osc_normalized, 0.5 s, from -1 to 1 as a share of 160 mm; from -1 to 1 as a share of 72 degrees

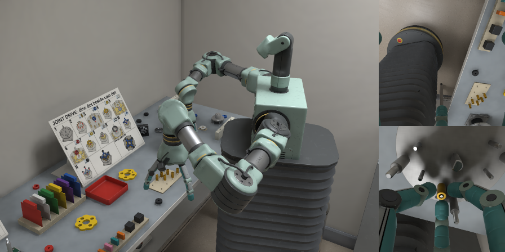R 401 -196 91, 1 0 -100, -49 -87 0, 17, tips 0 -16 146, 14 8 147, -14 8 146. L 330 390 268, 1 0 -100, 94 34 0, 142, tips 0 82 147, 71 -41 147, -71 -41 147. Base. Camera 118 1382 1004, 15 -87 -47, -99 -17 1

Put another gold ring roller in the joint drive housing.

[0.001, 0.130, 0.256, 0.000, 0.000, -0.028, 0.77, 0.000, 0.000, 0.000, 0.000, 0.000, 0.000, 0.000, 0.000, 0.000, 0.000, 0.000, 0.000, 0.000, 0.000, 0.000, -1.00, 0.000, 0.000, 0.000, 0.000, 0.000, 0.000, 0.000, 0.000, 0.000, 0.000, 0.000, 0.000]
